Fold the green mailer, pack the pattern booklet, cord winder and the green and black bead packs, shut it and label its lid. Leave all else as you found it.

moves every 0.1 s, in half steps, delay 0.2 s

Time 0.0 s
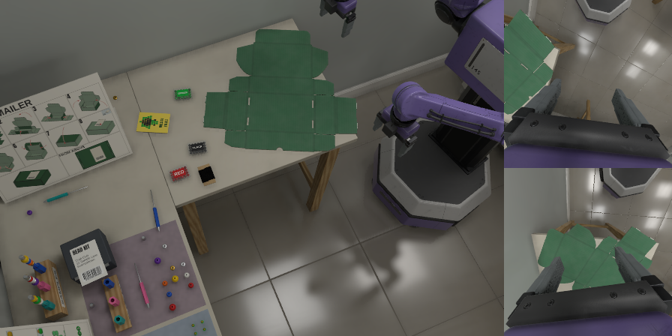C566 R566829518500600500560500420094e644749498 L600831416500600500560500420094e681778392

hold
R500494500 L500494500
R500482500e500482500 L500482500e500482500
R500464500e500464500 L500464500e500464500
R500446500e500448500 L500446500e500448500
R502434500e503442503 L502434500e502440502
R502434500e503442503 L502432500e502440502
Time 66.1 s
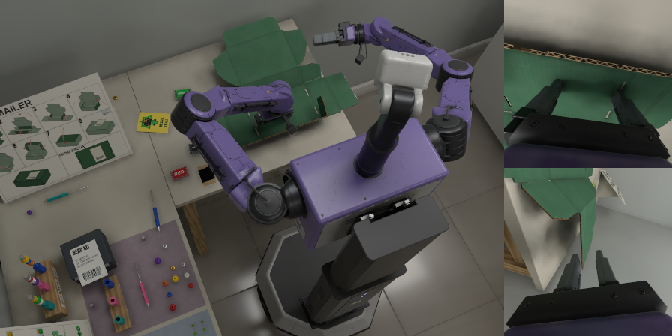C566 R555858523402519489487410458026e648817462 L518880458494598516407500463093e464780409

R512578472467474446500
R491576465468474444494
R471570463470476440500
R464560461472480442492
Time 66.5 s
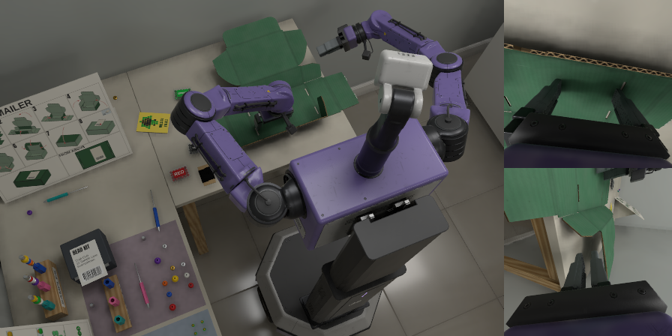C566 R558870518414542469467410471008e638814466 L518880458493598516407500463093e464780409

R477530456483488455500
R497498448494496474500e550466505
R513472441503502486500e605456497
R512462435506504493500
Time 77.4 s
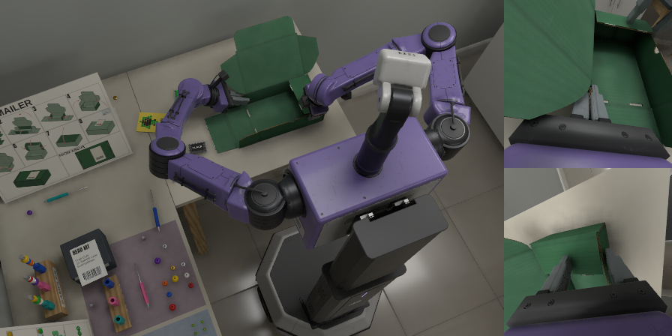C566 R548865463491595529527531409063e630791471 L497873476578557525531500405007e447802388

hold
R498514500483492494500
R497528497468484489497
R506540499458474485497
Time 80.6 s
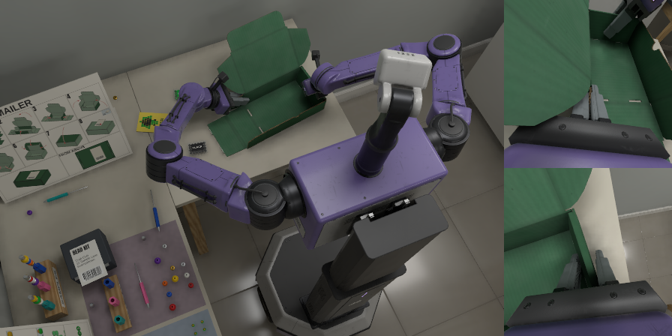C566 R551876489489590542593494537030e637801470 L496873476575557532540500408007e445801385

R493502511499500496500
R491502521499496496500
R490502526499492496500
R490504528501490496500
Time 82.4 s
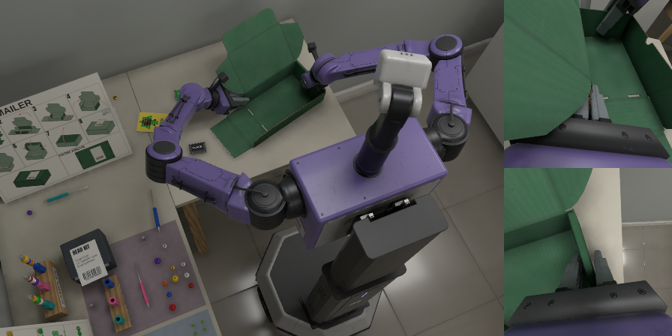C566 R549876496484590540587494549026e638801469 L496873476575557534541501409008e445801385

hold
hold
hold
hold
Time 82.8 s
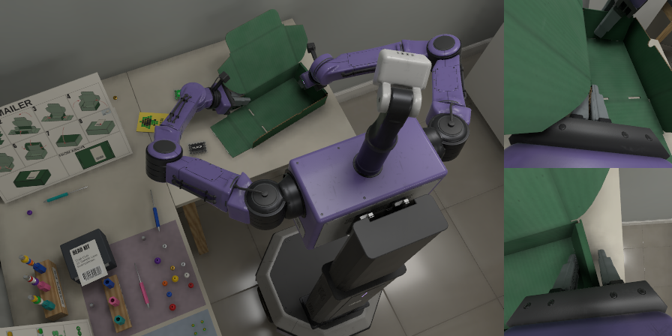C566 R549876496486590540588493547038e636801470 L497873476575557533540500408007e445801386

L500502498500504500500
L500502498500508500500
L502502498500512500500
L502502498500514500500
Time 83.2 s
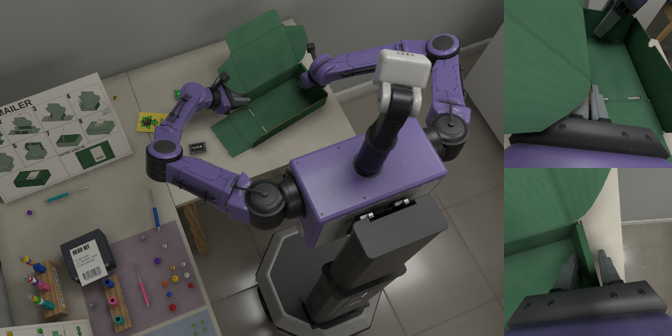C566 R549876496486590541588493546038e636801470 L497873476576557532539500408007e445801386

L500502498500512500500
L500502498
hold
hold
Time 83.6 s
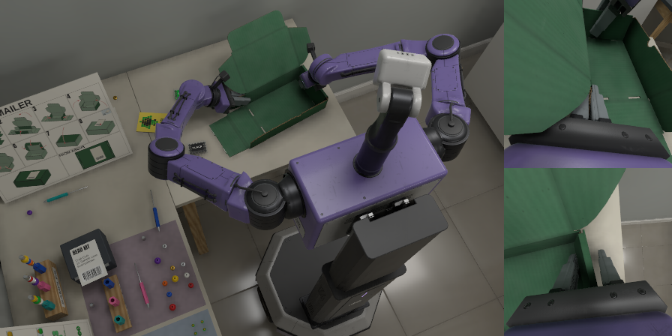C566 R549876496486590541588493546038e636801470 L497873476577557527534500406007e446801388

hold
R498500500500498500500
R496502499500498500462
hold
hold
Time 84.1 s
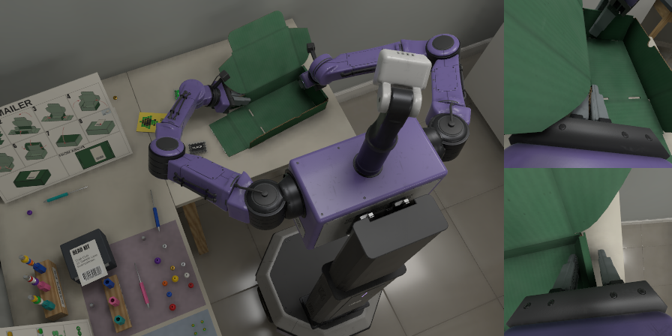C566 R549876496486590540588493547034e636801470 L497873476577557527533500406007e446801388

R500502500500500498500
hold
hold
R493502505507500506495
R490504508513498513500
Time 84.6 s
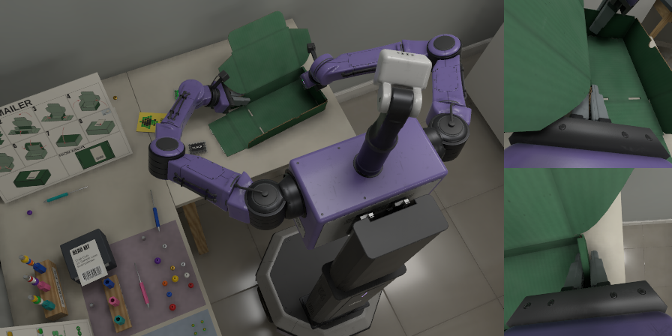C566 R549876496485590540588494548014e637801469 L497873476577557527533500406007e446802388

R487506513518498520500
R487508513520498523500 L504502499500504500500
R489516512515500518500
R492524507510500510500
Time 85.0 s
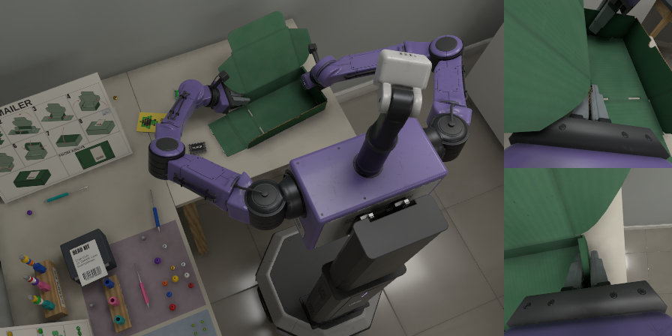C566 R547876497477586545587498549015e640803469 L497873476577557528534500406007e446801388

R495530505e497520497
R495536503e495524497
R497536503
hold
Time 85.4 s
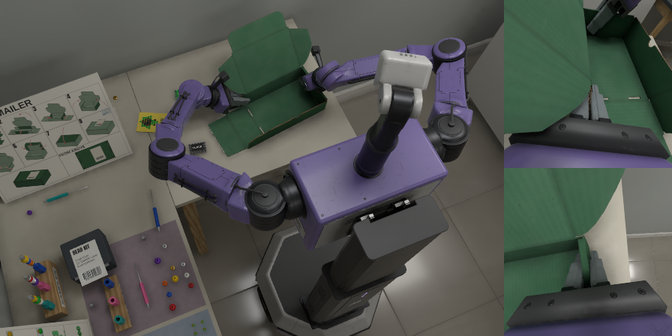C566 R547876498472583549587500550014e641804468 L497873475577557528533501406007e446801388

hold
hold
hold
hold
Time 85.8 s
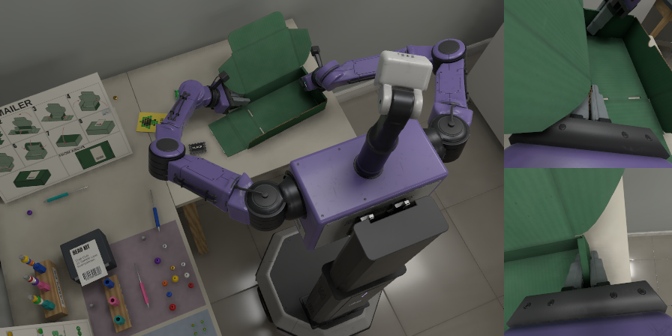C566 R547877497473584548587500550014e641804468 L497873475577557528533501406007e446801388

hold
hold
R497516505507502504490
R496506507
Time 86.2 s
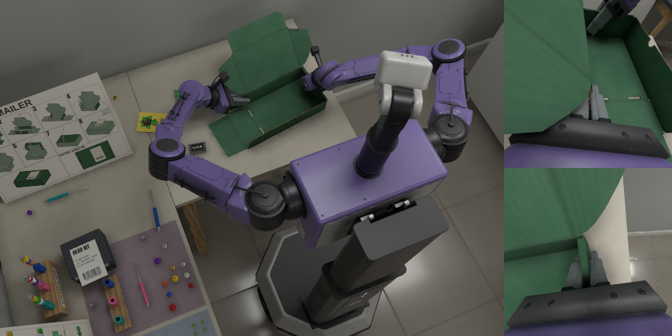C566 R547877497473584547587500550014e641804468 L497873475577557528533501406007e446802388

R496504507
hold
hold
hold
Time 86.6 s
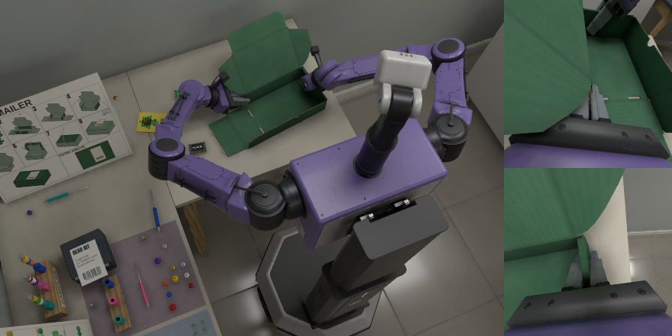C566 R547877497473584547587500550013e641804468 L497873475577557527533500406007e446801388

hold
hold
R495502505 L504502501500502500523
hold
hold
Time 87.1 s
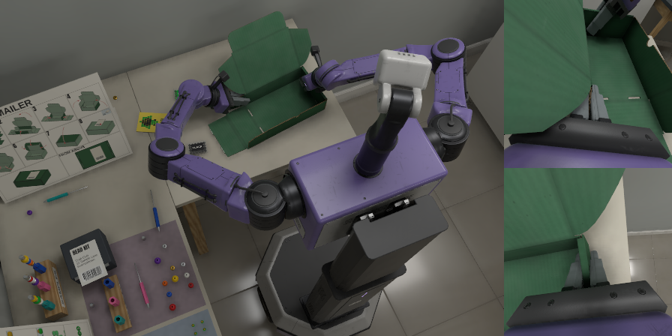C566 R547877498473584547587500549013e640804468 L497873475577557527533500405021e446801388

R497506503
R501506496505504503500 L479484493500496500500
R507504479505510503500 L443456479500488500500
R512504464505518503500e503516497 L430458447499486514520
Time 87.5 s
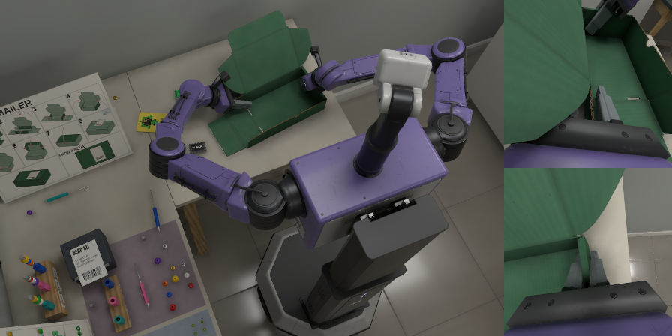C566 R547877498473584548587500549013e641804468 L497873475577557527533500405030e446801388

R515504450505522503500e501518496 L447494406495488540500
R514502456505520503500e501518496 L478528395500498564529e473420426
R510504472 L501538422512510583500e494408472
R505504487 L510528465522524585470
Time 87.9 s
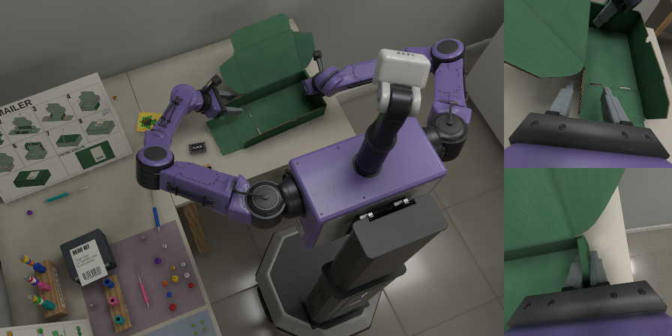C566 R549876491478583551591500540013e641805468 L488871463564570531538505408070e440791375

L515512499524532575500
R500506500 L516504518520538566460
L519500525517540561480e566412589
L525500524514544558472
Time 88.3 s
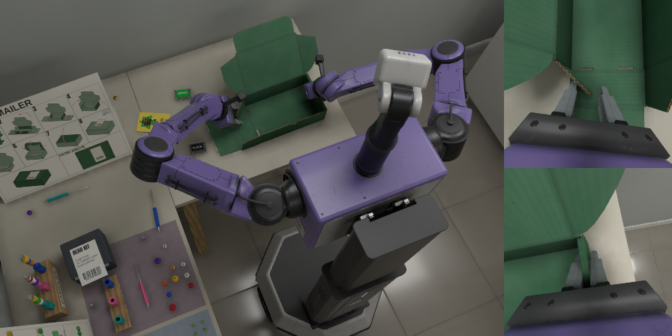C566 R550876490479583551592500538013e641805468 L489874460534588534517529406028e444776380

L531500519513546554500
L530500513509548553500
L530500503505548552500
L538500504500558557500
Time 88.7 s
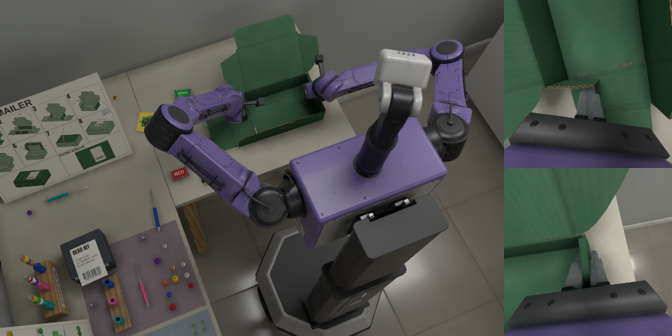C566 R549876490479584551593500537014e640805468 L493874463513593534483536408000e456764393

L549500517495574569500e606472575
L553500528491588570500e603486572
L549500536489596559500e578500554
L539500535488588543500e546510535
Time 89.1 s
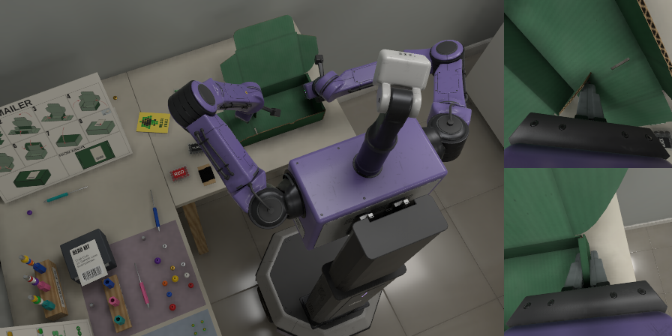C566 R549876489479583551593500538014e640805468 L500874465492594532440521423000e472758405

L527500535490574528500
L517500533494552517500
L510500527
L509496504496512501500
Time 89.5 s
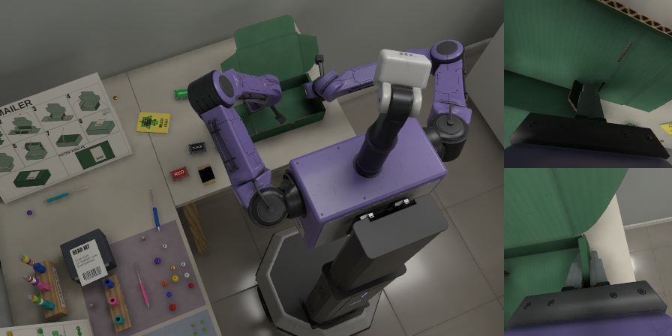C566 R549876489479583551593500537013e640806468 L505874471486594531410501457000e478760410

L514484472492504498500
L512470445489500495500
L502454435487500495500e468462458
L487442438485500493500
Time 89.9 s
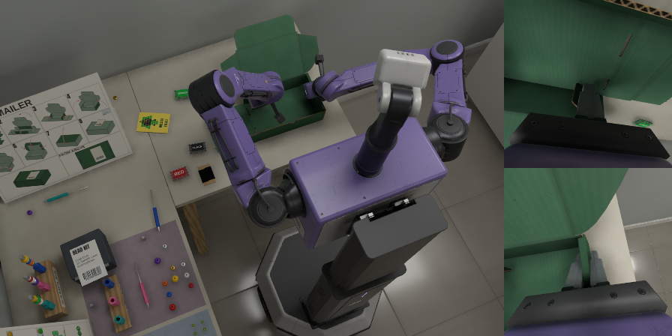C566 R549876489479583551593500537013e641806468 L507872468488595528408500462000e478758409

L476434443485500493500
L478440432485498493500
L488452405487498495500e458462429
L500466379487498495500e465462427
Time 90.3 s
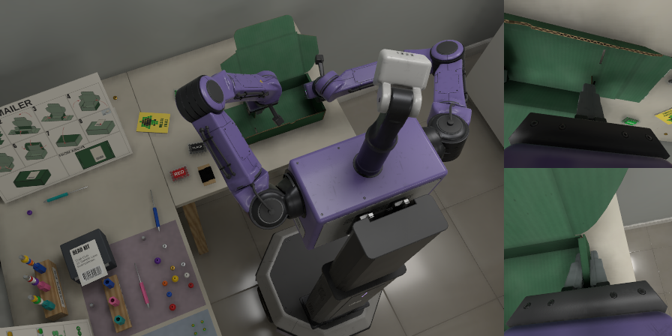C566 R549876489479583551593500538013e640805468 L505862458491597521408500462000e470752399

L508474364487500495500e470462424
L507494368489500495500e477472438
L506526382488500497500e483490467
L503566415488498497500e491518512
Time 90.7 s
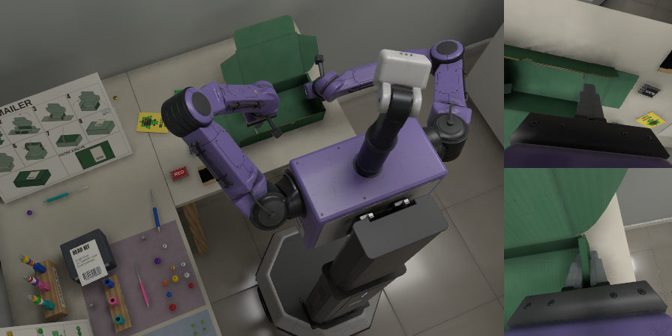C566 R549876489479583551593500538013e640806468 L505857438494599515408500462000e465745387

L501602451487498495500e500548555
L498602481e504556566
L497570495
hold
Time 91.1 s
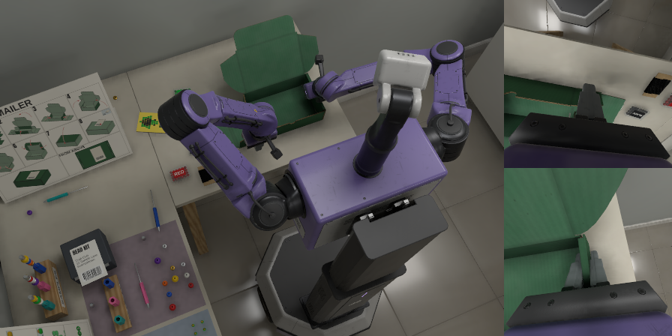C566 R549876489479583551593500538013e640805468 L505870427496600509408500461000e464751392

L500508498500500500500
hold
hold
hold
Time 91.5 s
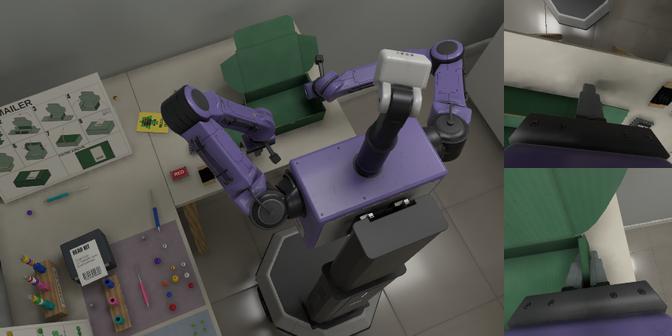C566 R549876489479583551593500538013e640805468 L505874427496600508408500461000e464753395

hold
L500500502
hold
L501500504
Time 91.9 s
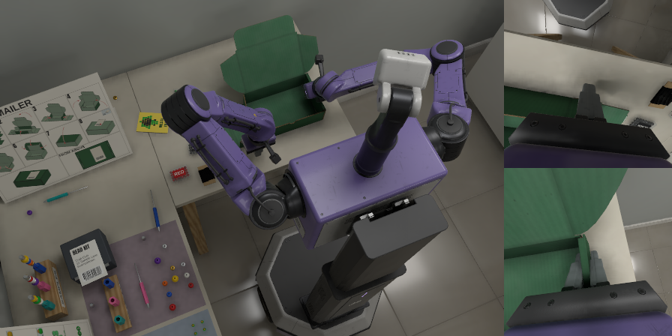C566 R549876489479583551593500538013e640805468 L505874427496600508408500461000e464753395

hold
hold
hold
L475498521500502500500
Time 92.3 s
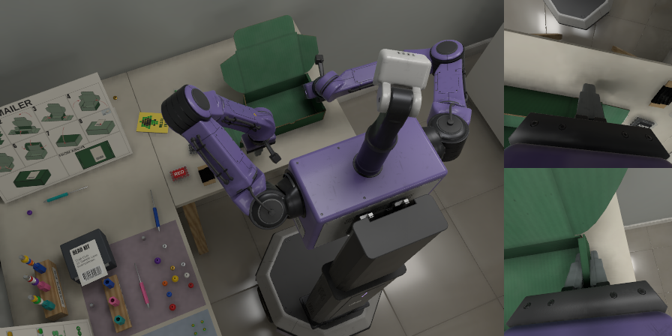C566 R549876489479583551593500538013e640805468 L505874427496600508408500461000e464753395

L452498542498504500500
L443498553e467518480
L453498553496502499500
L469498555493502496500
L484498562491502496500
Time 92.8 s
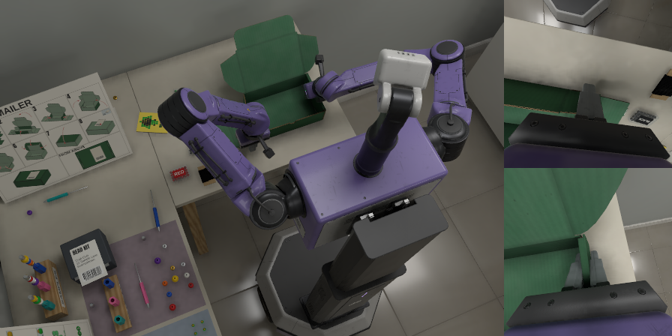C566 R549876489479583551593500538013e640805468 L499874433497600508407500463000e460755393

L501500568489500495500
L519500572491500496500
L533500565e525528544
L542500552496500499500
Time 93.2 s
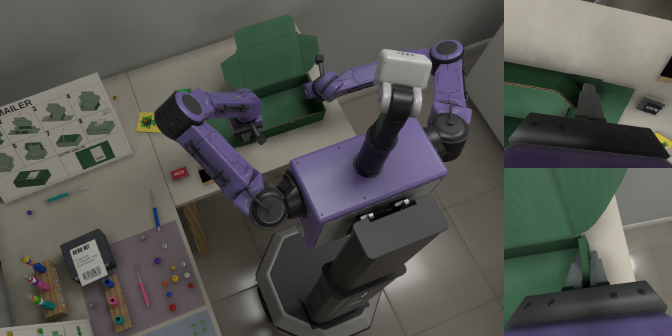C566 R549876489480583551593500537013e640805468 L496874443499600502407500463000e461760397

L549500538492500498500
L554500526489500495500
L559500513487500493500
L559500501489500493500
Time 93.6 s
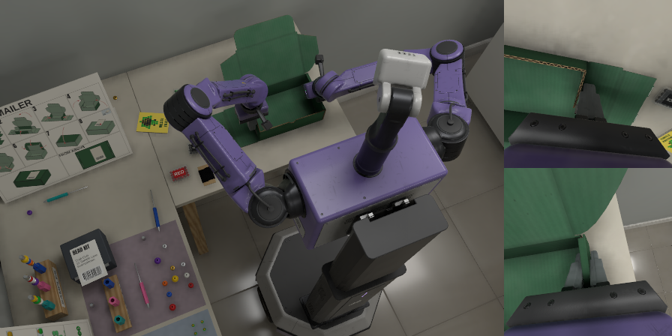C566 R549876489479583551593500537013e640805468 L503874451500600498407499463000e466763404

L553500491493500496500
L542500485e516502512
L530500484
L519500488
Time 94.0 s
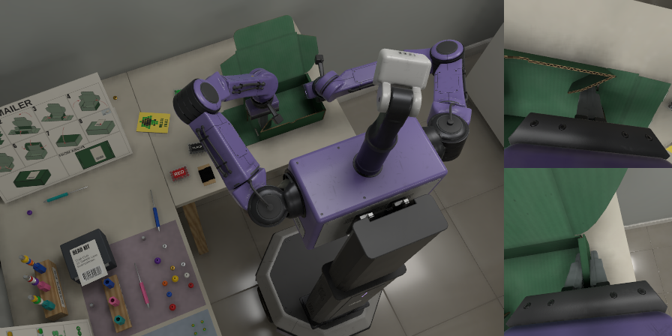C566 R549876489479583551593500538013e640805468 L512874452503600492407500463000e470764408

L510500492
L505500497
hold
hold
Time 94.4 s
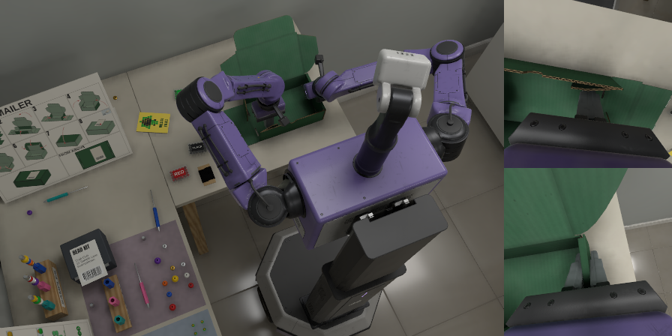C566 R549876489479583551593500538013e641805468 L515874450503600492407500463000e471764408

L484482525505500497500
L465464546510500492500
R502504502503500505500 L449440546513498489500
R502504502502500509500 L438426529515498489500e439482435
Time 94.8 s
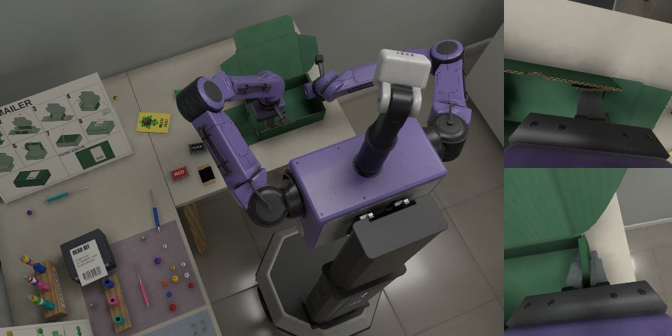C566 R549876489479583551593501538013e641805468 L514873451504600493407501463000e469763406

R502504502501500513500 L434418512515498489500e432478419
R502504502501500515500 L429418498515500487500e429484406
R502504502501498515500 L410438480515500481500e415506387
R502504502501498515500 L389462463514500474500e401536363
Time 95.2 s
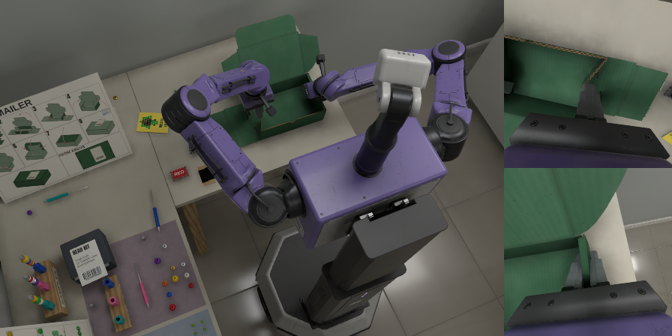C566 R549876489476583550593505537013e643806467 L504861456510599502408510463000e458760394

R502504502501498513500 L374480449513500468500
R502504502501500513500 L367492444514500466500
L371516447514500464500
R502504502503500507500 L379542455512500464500
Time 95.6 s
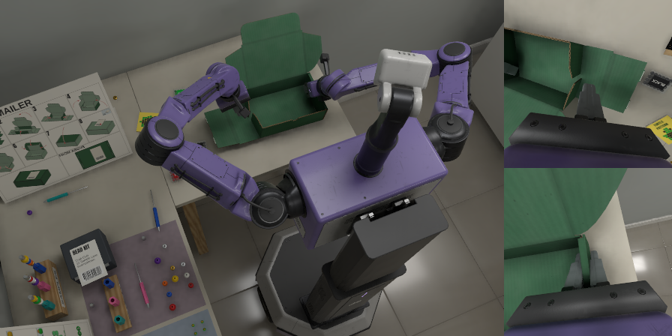C566 R550876490470583548592512537013e646806466 L486853450525596510410527465000e443767370

L389576465512500464500
L405598477512500466500
L439604488510500474500
R500504502 L476594499508498483500
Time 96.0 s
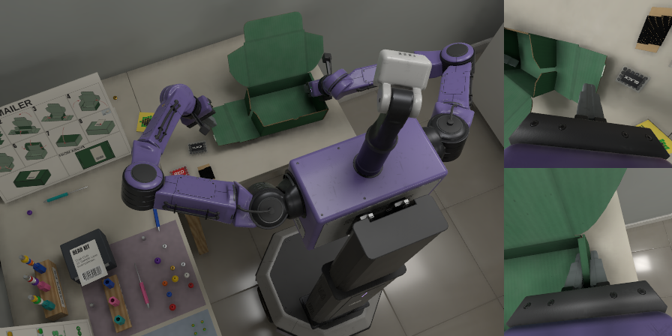C566 R550876490468582547592514537013e647806466 L467861443544588517418548468000e437781356

L497564503
L503534503503500497500
hold
hold
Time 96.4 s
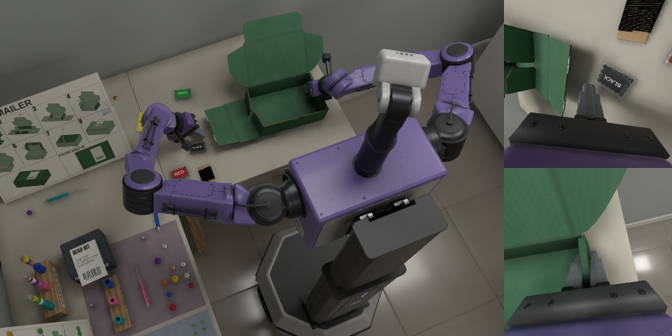C566 R550876490468582547592514537013e647806466 L461875442553582521424557470000e437786360

hold
hold
L517500508e500508502
L531502515501498496500e501504513
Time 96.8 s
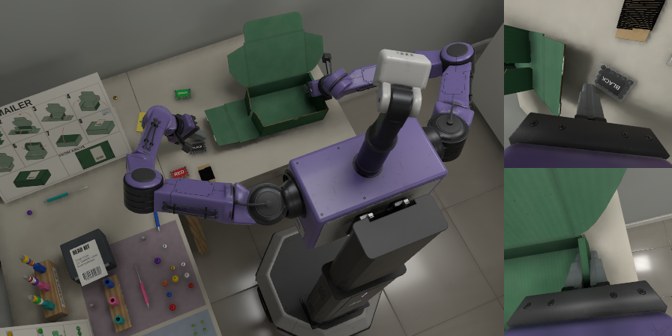C566 R550876490468582547592514537013e647806466 L462876442554582521424557470000e437786360

L545502520501498494500e501504513
L547498521504500491500
R500504502507500497500 L545488518505500487500
R498504502508500492500 L543478518507500485500
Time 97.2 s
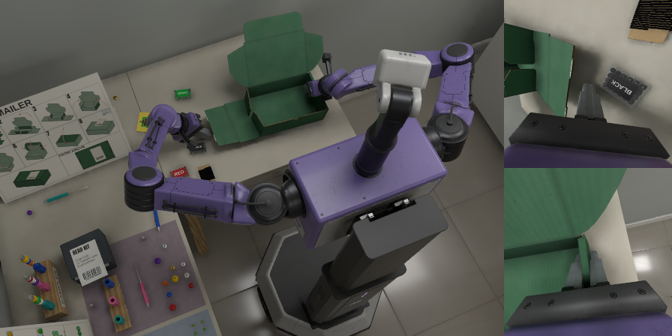C566 R550876490468582547592514537013e647806466 L467876445555580522425560470000e437787362

R498506502511500488500 L543468518505500485500
R496504501511498488500 L549462521505500489500
R494504499511498488500 L558462523501500496500
R494504499510498490500 L564466527496500507500
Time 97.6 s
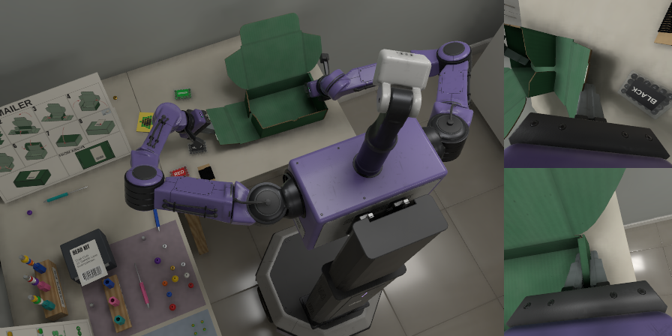C566 R550876490475583549593506537013e644805467 L474871448562575524430566472000e437787362

L562470524490500525500
L560470524485500540512
L551466520480500553500e542400579
L539460517477500558535
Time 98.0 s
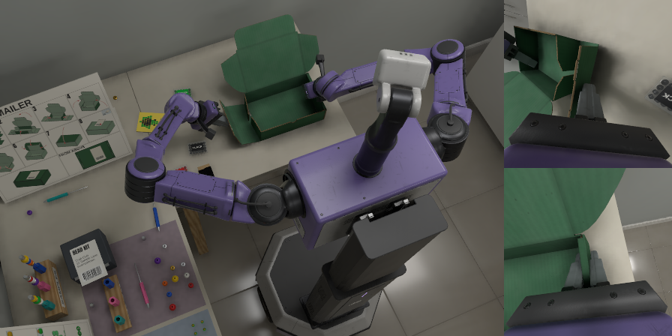C566 R550876490479583551593500537013e641805468 L484866451554582521424558470000e439780368

L537460517472500559500
L539464517471500557520
L549476517469502548500
L558490515469502538500
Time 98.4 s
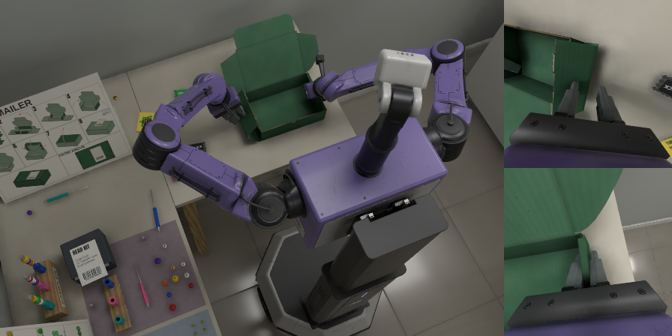C566 R550876490479583551593500537013e641805468 L491860454525596508410526464055e451762384

L556510508468502526500e588488591
L550530497466502515500e566518580
L538548486464502504500e541544566
L530560478464502496500
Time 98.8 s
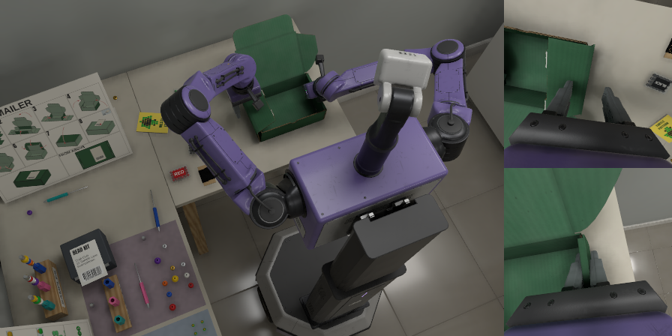C566 R549876489478583551592500539013e641805468 L499860456508599490407503462055e466757400

R500506502504502501500 L519566471465504492500
L513566470464504494500
L508564471466506498500
R499502504 L504556474470506504490
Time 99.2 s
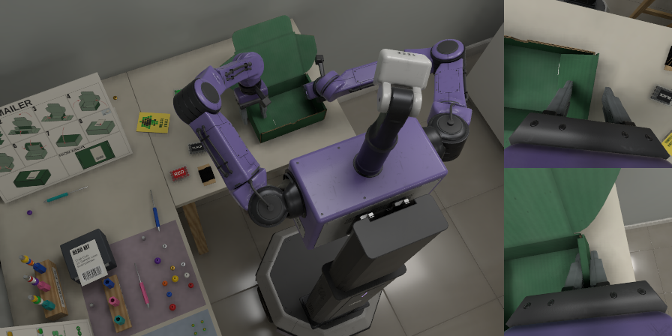C566 R549877489478584550592500539013e641805468 L504869452510595470407498463055e470766408

L500538482
L498522489491502504500
hold
L497506497498500502460
